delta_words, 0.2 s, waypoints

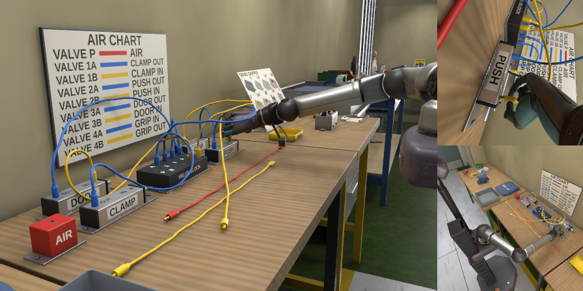R 26 297 1365, -57 45 69, -79 -9 -61, 2, tips 16 34 107, 20 57 110, 7 45 62, -11 43 56, -22 42 51. Base. Camera 366, 0 24 97, 100 2 0

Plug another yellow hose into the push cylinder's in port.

R right 1 up 6 away 1 close 2t502508496i501488493m500499501r500500500l500500500 B500500500
